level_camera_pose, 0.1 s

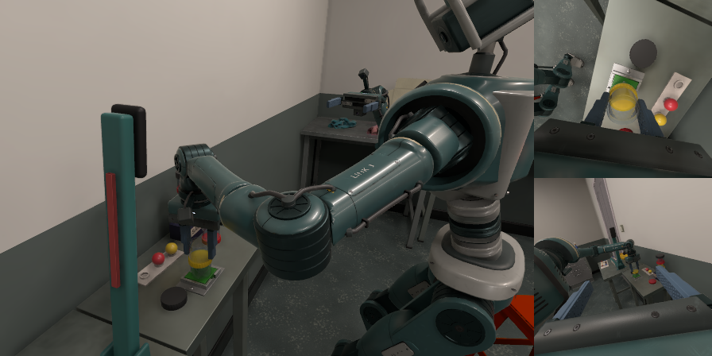R 249 138 932, -65 7 -75, -76 1 65, 110. L -134 405 557, 0 100 0, -97 0 25, 47. Base. Camera 1301, 1 38 93, 100 -4 0
R562535483435507425424501565110 L467601389500600500403500525047 B500500500

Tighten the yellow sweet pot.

L467602390500600500426500568042
